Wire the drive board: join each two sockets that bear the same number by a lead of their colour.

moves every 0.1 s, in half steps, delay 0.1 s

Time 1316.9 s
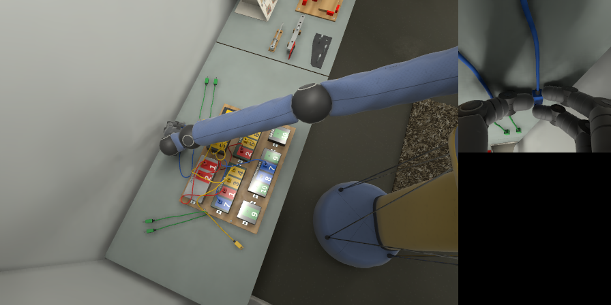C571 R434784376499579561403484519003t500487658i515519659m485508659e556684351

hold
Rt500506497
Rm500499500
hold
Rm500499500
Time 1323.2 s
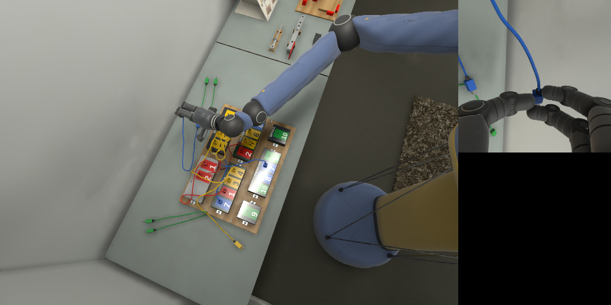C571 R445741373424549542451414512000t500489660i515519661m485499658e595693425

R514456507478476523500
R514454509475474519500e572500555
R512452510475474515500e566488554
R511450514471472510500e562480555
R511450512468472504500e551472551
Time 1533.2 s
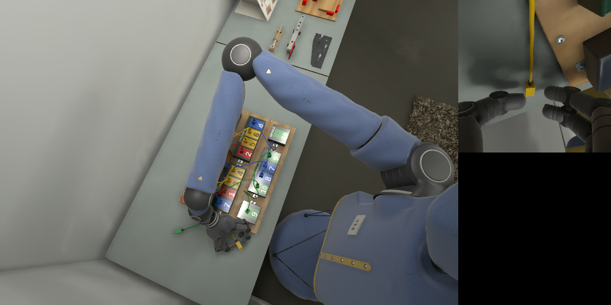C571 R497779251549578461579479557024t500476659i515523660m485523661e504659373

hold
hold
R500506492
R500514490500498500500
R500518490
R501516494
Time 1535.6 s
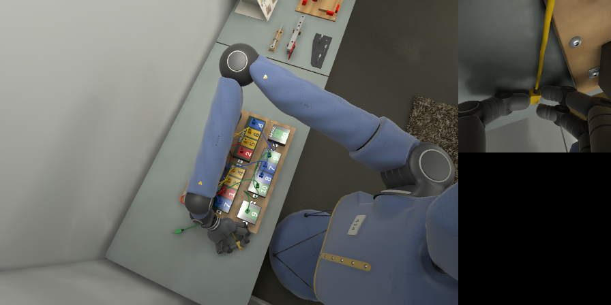C571 R498784249549578461579480558010t500483659i515517660m485513661e502662371

Rt500500499i500499499m500499499
Rt500502497i500496498m500499498
Rt500505496i500494497m500498497
Rt500506496m500496497
Rt500507497i500493498m500496498
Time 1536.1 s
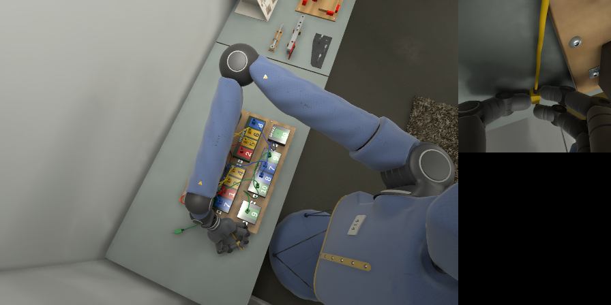C571 R498784249549578461579480558006t500484658i515516660m485509659e502662371

Rm500497499
R502498498t500511494i500489495m500494498
R502496498t500516490i500483492m500491495
R502492498t500516489i500483491
R502488498t500515491i500483492m500495498
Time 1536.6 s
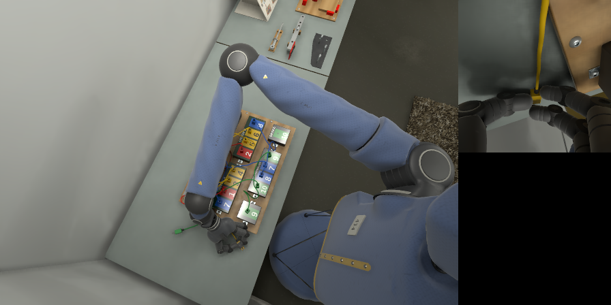C571 R498784249549578461579480558001t500486658i515517661m485501656e502662371

R502484498t500511493i500484493m500499500
R502482498t500508496i500487495m500502502
R500478498i500487494
R500474498m500501501
R502468498
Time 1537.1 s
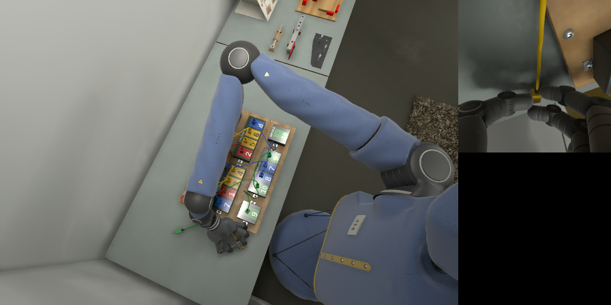C571 R498780249549578461579480558000t500486659i515517662m485501656e502660372

R503462495e507474503
R501466496
hold
R502496498
hold
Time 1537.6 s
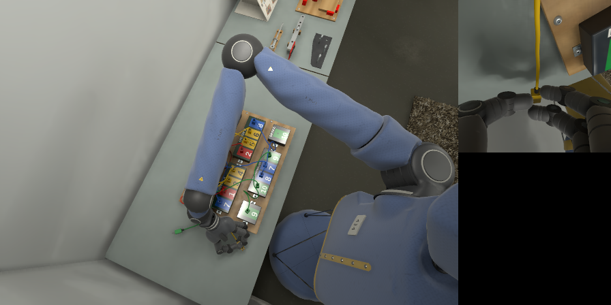C571 R498773249548578461579480558000t500486659i515517662m485501657e504655372

hold
R496472501500504500500
R491446504500508500500
R486426511500518500500
R485418515500528500500
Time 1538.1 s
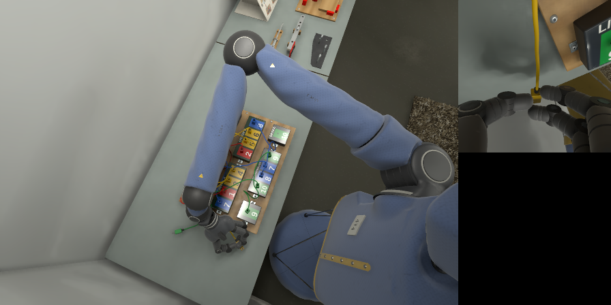C571 R497768250547578460581480556000t500486659i515517662m485501657e506653375

R486416519500534500500t500509494i500487493m500499499e561482567
R486422519500534498500t500508495m500499500e560484563
R483430518500534498500e559488561
R483436518498534500500
R486438521500534500500
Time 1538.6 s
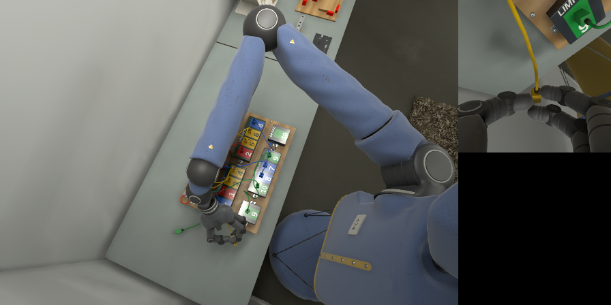C571 R492748254534578448593480531000t500486659i515517661m485501656e520648390

R484440524500534500500
R486446523500534498500
R486448523498536498500
R486450523498534500500e560492543
R485452526500534500500e557488537
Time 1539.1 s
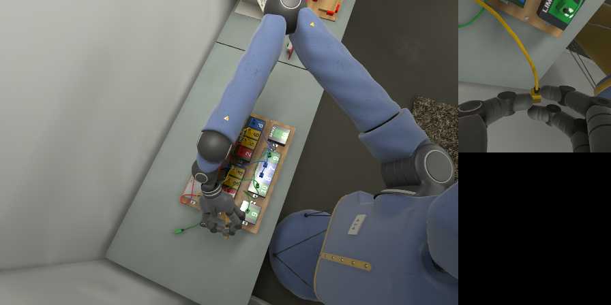C571 R487733261517578440598479501000t500486659i515517661m485501657e535647404

R486454523504534499500
R488460521506532499500
R492474512504520499500t500510494i500486492m500499499
R498488502t500509494
Rt500508495i500487493m500501500
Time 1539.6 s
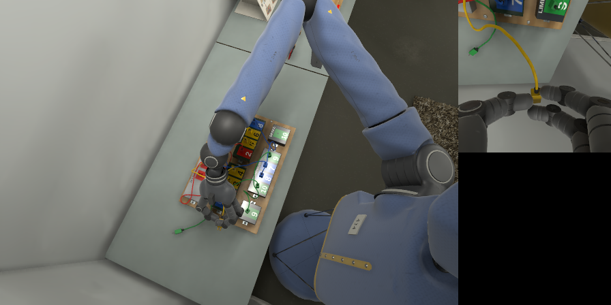C571 R483723267500580439594480474000t500486659i515517661m485501657e545642410

hold
R500496500500502500500
R496480509504514501500
R490464520508528500500
R487456527510538498500i500486493m500499500
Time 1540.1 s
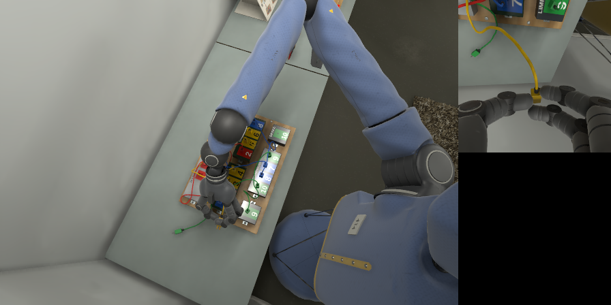C571 R482722268498580440593480470000t500486659i515517661m485501657e547642410

R488456529509538496500e534462505
R488458529509538496500t500510494i500485492m500498499e531460502
R488458529509538494500t500512492i500483490m500497498e526460499
R488462531509538494500t500514491i500482489m500495497e522464498
R488464531509538492500t500516489i500480488m500495496e520464496
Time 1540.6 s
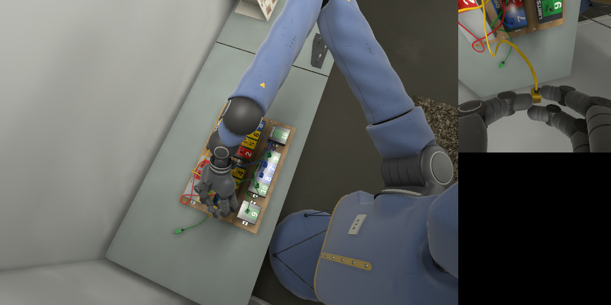C571 R478711276482585450577481439000t500486659i515517661m485500656e554631411

R490466533509538492500t500517488i500479487m500494496e517466494
R491466535509538492500t500515490i500480488m500496497e517464492
R491468535509538492500t500517488i500479487m500495496e514466491
R491470535506536491500e514466489
R493472536506536489500t500517490i500479488m500495497
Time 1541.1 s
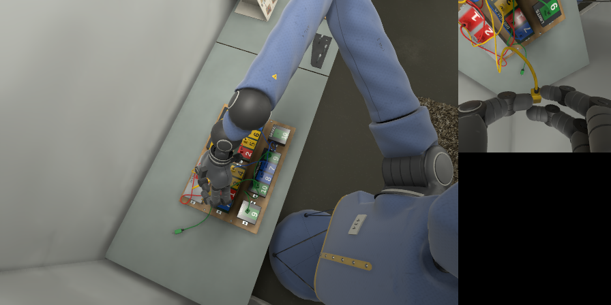C571 R475703286473589464550481416000t500486659i515517661m485499656e558622408

R493474536506536489500t500516490
R495476538506538489500t500513493i500481490m500497499
R495478538506538489500m500498499
R496480540505538487500t500513492m500497498
R496480540503536487500t500515490i500480488m500496497
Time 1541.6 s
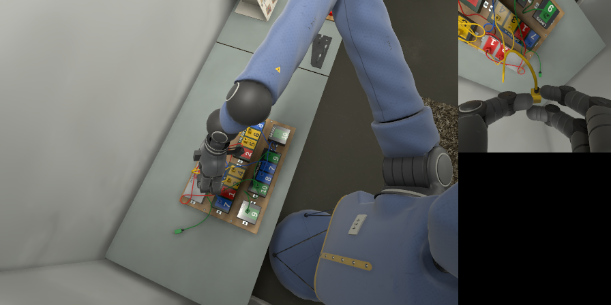C571 R473697297472593477518481403000t500487660i515517662m485499656e560614405

R496480540502536487500t500517489i500479487m500494496e509482492
R498484541502536487500t500516489m500495496e518466486
R497484544501538485500t500513492i500481489m500497498e523456483
R498486541499536486500t500509494i500484491m500501500e520466486
R498488541499536486500t500508495i500485492e522466485
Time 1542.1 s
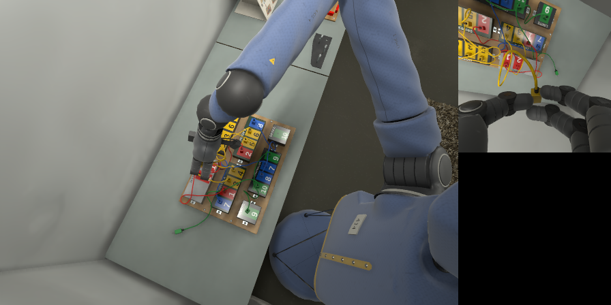C571 R471693309478597486483482403000t500487660i515517662m485499656e563606402

R499490543497536486500e522470489
R499488545497536486500e521476492
R501492545495536487500e523476491
R501492547495536487500e522484496
R503494546496536489500e514500507
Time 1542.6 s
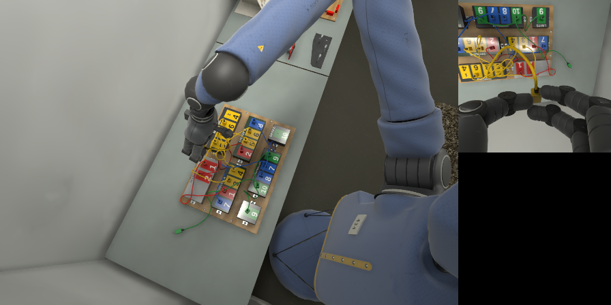C571 R471691322487598489451484415000t500486660i515517662m485500657e569599399

R504496548494536489500e509516516
R504500548491536487500e517506513
R504500548491536487500e524496505
R505500546490536490500e523504512
R506502548490536490500e521522524
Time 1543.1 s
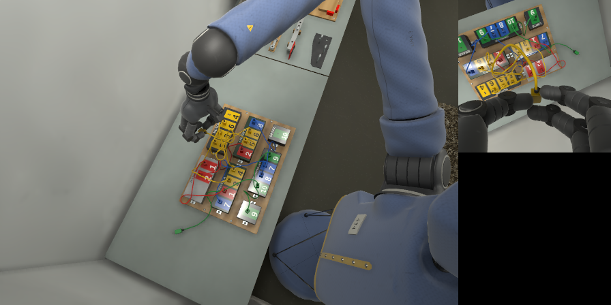C571 R471691335494599486424486436000t500486660i515517662m485500657e574598401

R506506552488536490500e521532532
R506508552488536490500
R508510551486534493500
R510512549486534493500
R512514549484536493500
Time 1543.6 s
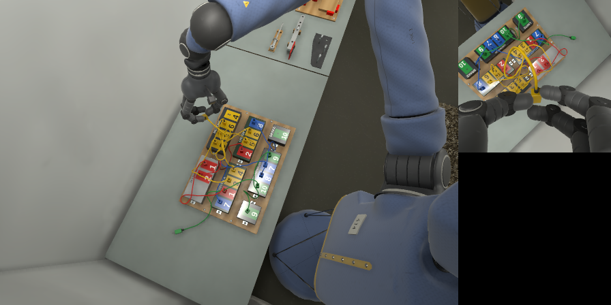C571 R472693349496597476407488465000t500486660i515517662m485500657e580605409

R512516549485534495500e541550541
R512518551485534495500e547552541
R515522552483534497500e552558543
R516526550483534497500e556564544
R518530549482534500500e560570543
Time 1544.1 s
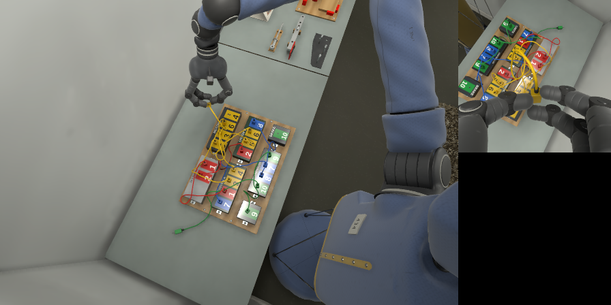C571 R475698362492593464400490498000t500486660i515517662m485500657e591618419

R518534549482536500500e562584544
R520540549482534502500
R522548549480534502500
R524552546480534504500
R524560540481532506500i500485491
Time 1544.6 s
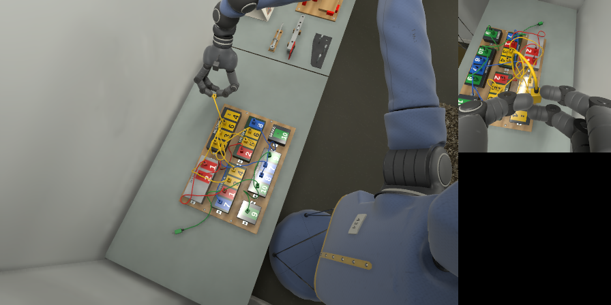C571 R479709376479586453405494530000t500486660i515517662m485500657e608639430

R525570534479530506500
R527580531477528509500t500510494i500483490m500498499e591588514
R529590531477518509500t500512493i500482489m500497498
R528592527480506510500t500514491i500480488m500495497
R525600523481502508500t500513492i500481489m500496498
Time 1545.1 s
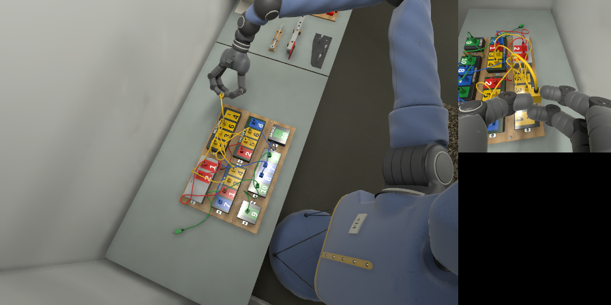C571 R485728385463575445415497553000t500486660i515517662m485500656e629660436

R522598518483500508500t500511493i500482490m500498499
R519598514485500507500i500482489e523540501
R517588511487500507500t500514491i500480488m500496497e515528501
R511570506491500506500t500515490i500479487m500495496
R508552500
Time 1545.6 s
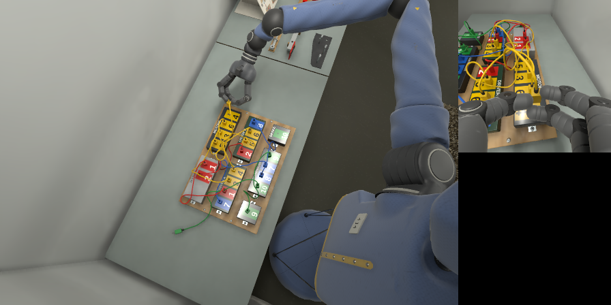C571 R490753391459563434415501553000t500486660i515517662m485499656e636672436

R504526499t500511493i500482489m500498498
R502506498500500500500t500508495i500485491m500501500
hold
hold
hold
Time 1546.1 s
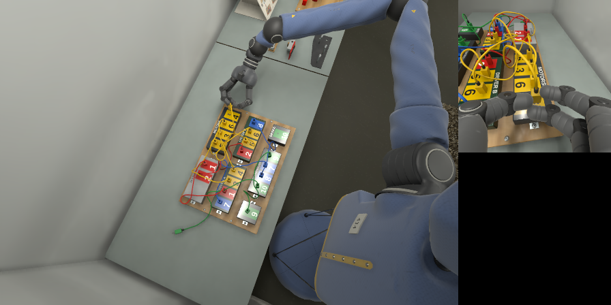C571 R491761391458561433415501553000t500486660i515516662m485500657e636674436

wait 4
R499500496
R497506495500498498500
R495510495497496496500
R495512495497496496500
R497512495499496496500
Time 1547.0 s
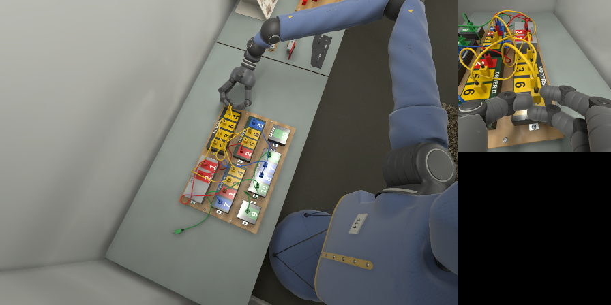C571 R490762391461561431414503552000t500486660i515516662m485500657e634674437

R497510495499498496500
R497510495499498496500
R497510495499496496500
hold
R499500496
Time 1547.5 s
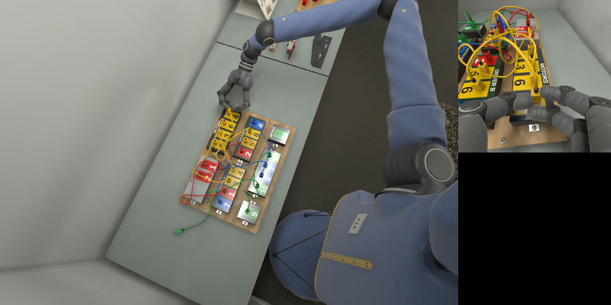C571 R489766390465562430413506549000t500486660i515516662m485500657e628674437

hold
hold
R502500498
R500502498
R499504496
hold
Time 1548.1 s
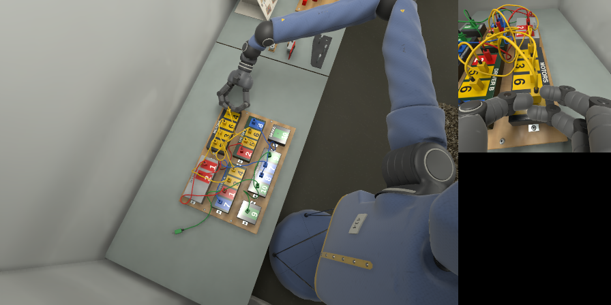C571 R489767390465562430413506549000t500486660i515516662m485500657e627674437

R501502496
R501500496
R501500496
R499500496
hold
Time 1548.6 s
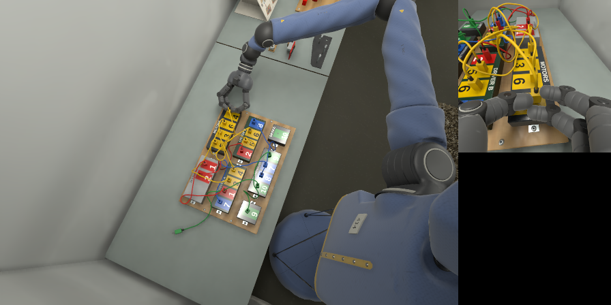C571 R489768389465562430413506549000t500486660i515516662m485500657e627674437

hold
hold
R502498498
R502500498
hold
R502500498
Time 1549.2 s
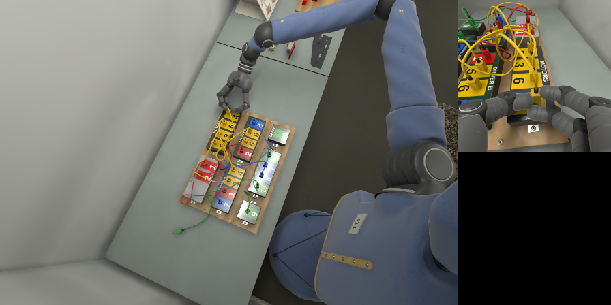C571 R488768389465562430413506549000t500486660i515516661m485500657e627674437

R502500498
Rt500509495i500484491m500499500
Rt500511494i500483490m500498499
Rt500513492i500481489m500496498
Rt500516490i500479487m500494496
R502502498t500517488i500478486m500493495
R502504498t500518488i500477486
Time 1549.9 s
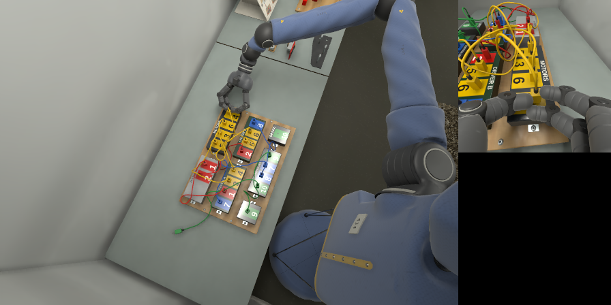C571 R488769390465562430413506549000t500486660i515516661m485499656e627674437

Rt500519488
Ri500476485m500493495
hold
hold
R501502496
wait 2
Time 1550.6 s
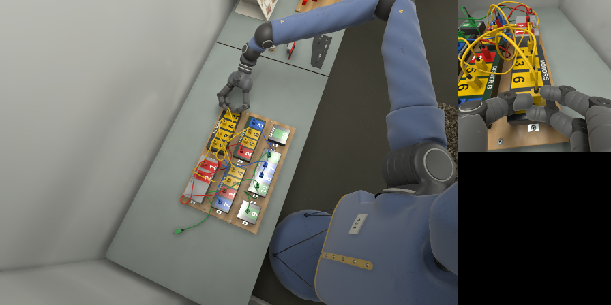C571 R489769390465561429413506549000t500486660i515517661m485498656e627675437

R502502498
hold
hold
R501504496
hold
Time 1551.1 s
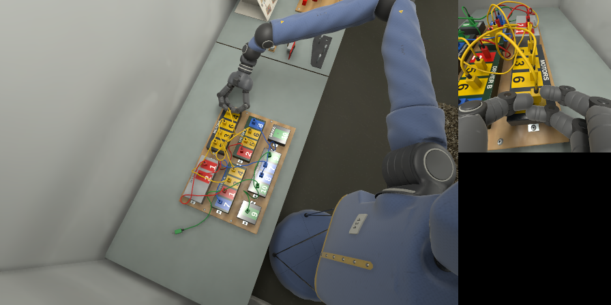C571 R489769390465561429413506549000t500486660i515517661m485498656e627675437

R502506498
R502506498
hold
hold
hold
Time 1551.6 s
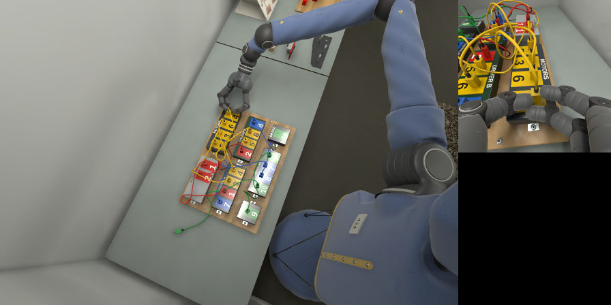C571 R489770390465561429413506549000t500486660i515517661m485498656e626675437

R501502496
hold
R501502496
R501504496
hold
R501504496
hold
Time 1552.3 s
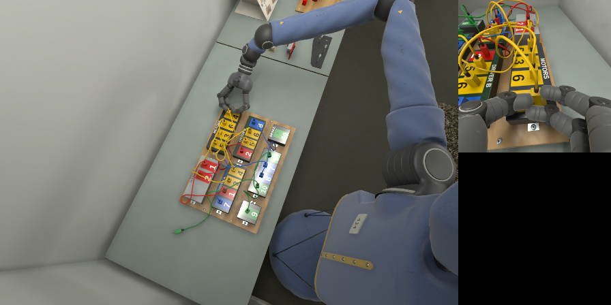C571 R489770390465561430413506549000t500486660i515517661m485498656e626675437

hold
R501506496
hold
R501508496
hold
hold
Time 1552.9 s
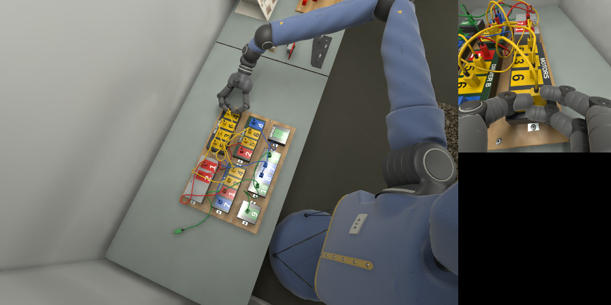C571 R489771390465561429413506549000t500486660i515517661m485498656e626675437

R502508498
R502510498
R502512498
hold
Rt500520485i500479489
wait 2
R502510498
R502508498
R502506498
R502504498e496496501
R502502498e496494501
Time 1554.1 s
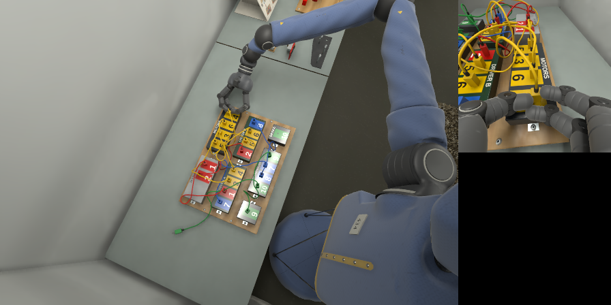C571 R489771390464561429413506549000t500486660i515517661m485498656e626675437

R500500498
R500496498
R502494498
R502492498
hold
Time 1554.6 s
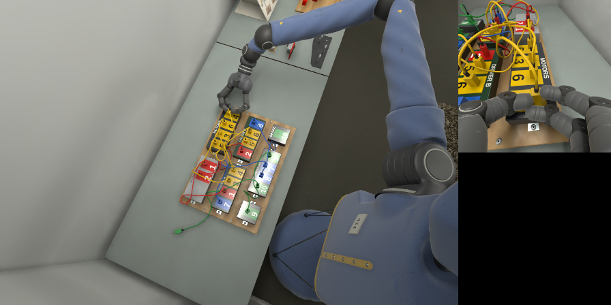C571 R489771390465562430413506549000t500487660i515517662m485498656e626674437

hold
Ri500477487
R499494496t500517488i500477487m500494496
Rt500518488
R500496498t500519487i500476486m500493495
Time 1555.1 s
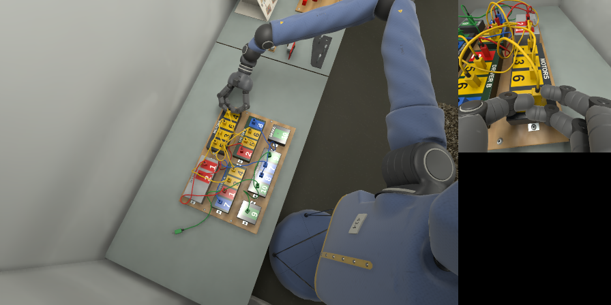C571 R489770390465562430413506549000t500488659i515518663m485498656e626674437

hold
R502498498
R502500498
R500502498t500517488m500494496
R500504498t500514491i500479488m500496498
R500506498t500516490i500477487m500495497
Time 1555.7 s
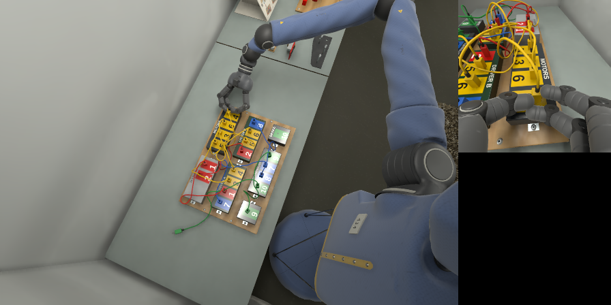C571 R489770390465562430413506549000t500488659i515517663m485498656e626674437

Rt500518489i500476486m500493496
Rt500519488i500475485m500493495
hold
Rm500493495
R501504496
R501502496
R501500496
R501498496
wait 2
Rt500510494i500486493m500496497
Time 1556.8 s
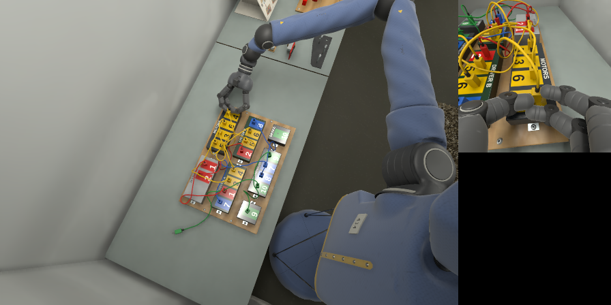C571 R489770390465562430413506549000t500488660i515517663m485498656e626674437

Rt500499500i500499500m500499500
Rt500498500i500501500m500501500
Rt500497500i500503500m500503500
Rt500496500i500505500m500505500
R502498498t500493499i500508499m500514501
Rt500489500i500513498m500522503
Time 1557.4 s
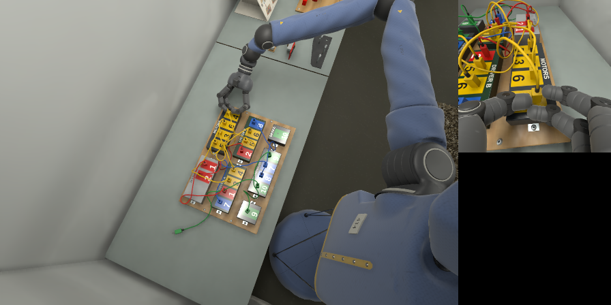C571 R489770389465562430413506549004t500484660i515521663m485501657e626674437

Rt500491500i500507498m500520503
Rt500494499i500501498
Rt500498499i500496499m500506501
hold
Rm500502500
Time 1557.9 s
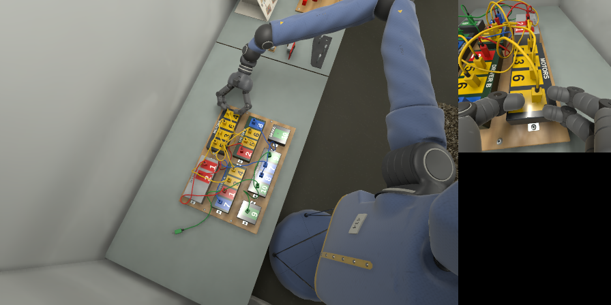C571 R489770390465562430413506549028t500474658i515526661m485523660e626674437

hold
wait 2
R504492507i500499500
R506484517m500501501
R509472523m500500501
R511462524
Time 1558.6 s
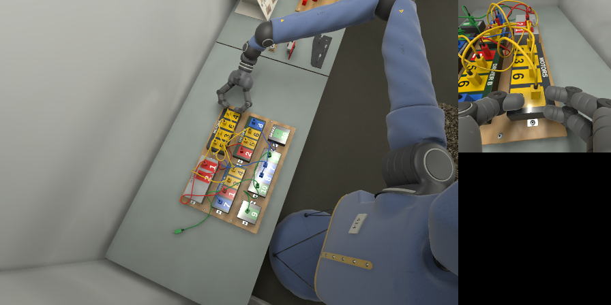C571 R489769392465562430413506549028t500474658i515524660m485524660e627674437

R513454524
R512450520
R511450516e512484500
R511448516
R511450516
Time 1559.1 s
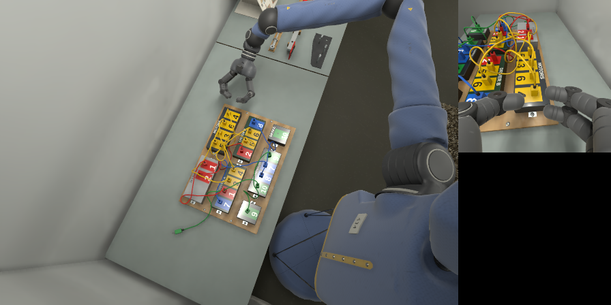C571 R492757398464562430413506549028t500474658i515524660m485524660e632672437

R511458512
R506472507
hold
hold
hold
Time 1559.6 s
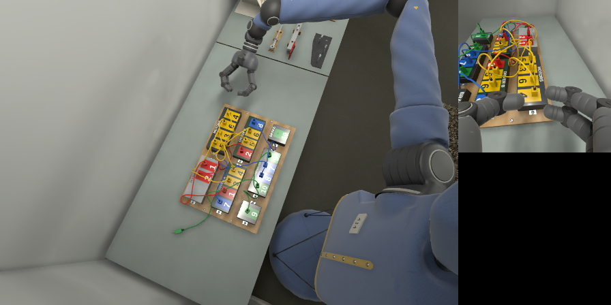C571 R493750401465562430413506549028t500474658i515524660m485524660e634670436

hold
hold
hold
R504498497
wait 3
R498466492
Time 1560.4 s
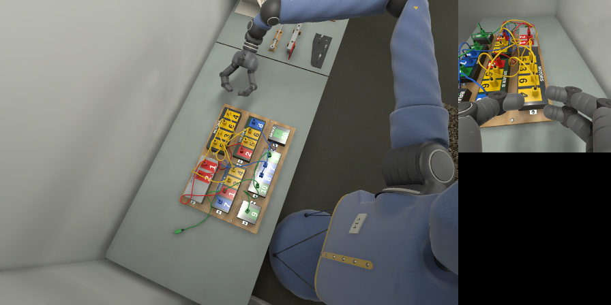C571 R494751401465562430413506549028t500474658i515524660m485524660e635670436

R497432484500496500500
R490404469500486500500e474466501
R482396451500476500500e445450501
R473402430500470500500e422442498
R466414413500464500500e405436497
